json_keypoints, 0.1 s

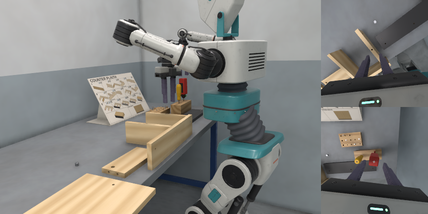R 550 -318 255, 0 -1 -100, 4 -100 1, 66. L 320 115 172, 0 0 -100, -23 -97 0, 36. Base. Camera -502 1101 420, 65 -73 -21, -75 -66 -3
{"right": {"points": [549.7, -316.8, 374.7, 547.9, -274.8, 254.5, 551.3, -360.5, 255.0]}, "left": {"points": [320.3, 114.8, 292.5, 313.9, 87.4, 172.5, 326.5, 141.7, 172.4]}, "base": [0.0, 0.0, 0.000]}

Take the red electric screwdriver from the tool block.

{"right": {"points": [549.7, -317.0, 373.2, 547.9, -274.8, 253.0, 551.3, -360.5, 253.5]}, "left": {"points": [320.3, 114.8, 292.4, 314.0, 87.4, 172.5, 326.5, 141.7, 172.4]}}
